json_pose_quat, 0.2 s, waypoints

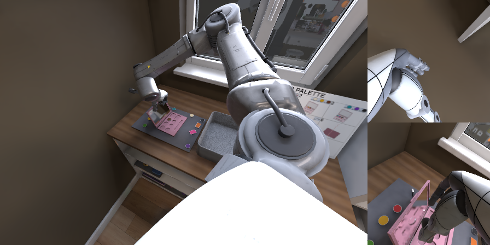R 622 -348 941, 15 3 -99, 42 -91 3, 15, tips 16 28 122, 17 73 124, 7 47 80, -10 44 71. L 451 426 1299, 89 -39 -23, -35 -92 18, 104, tips 9 10 133, 25 -112 135, 6 -113 135, -11 -113 131. Base. Head -44 48. Camera 111 -54 1449, 48 -46 -75, -69 -72 0
{"right": {"position": [0.622, -0.348, 0.941], "rotation": [0.001, 0.974, 0.213, 0.074], "gripper": 0.015, "thumb": [0.016, 0.028, 0.122], "index": [0.017, 0.073, 0.124], "middle": [0.007, 0.047, 0.080], "ring": [-0.010, 0.044, 0.071]}, "left": {"position": [0.451, 0.426, 1.299], "rotation": [0.184, 0.780, -0.087, 0.592], "gripper": 0.104, "thumb": [0.009, 0.010, 0.133], "index": [0.025, -0.112, 0.135], "middle": [0.006, -0.113, 0.135], "ring": [-0.011, -0.113, 0.131]}, "base": [0.000, 0.000, 0.000], "head": [-0.766, 0.843]}

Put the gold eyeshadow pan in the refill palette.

{"right": {"position": [0.653, -0.327, 0.979], "rotation": [0.014, 0.976, 0.219, 0.015], "gripper": 0.016, "index": [0.017, 0.073, 0.123]}, "left": {"position": [0.451, 0.426, 1.298]}, "head": [-0.765, 0.843]}
